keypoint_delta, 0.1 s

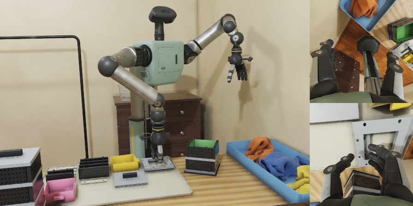R 4 530 1412, 0 100 7, -18 -7 98, 35, tips 0 -27 145, 23 25 147, 0 25 147, -23 25 147. L 475 161 1694, 0 100 0, -72 0 -69, 126, tips 0 76 145, 23 -74 147, 0 -74 147, -23 -74 147. Base. Camera 607, -1 17 99, 100 3 0

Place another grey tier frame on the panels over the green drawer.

R500510500500500495499500504t500500500i500500500m500500500r500500500 L501500500499500500499501500 B500500500
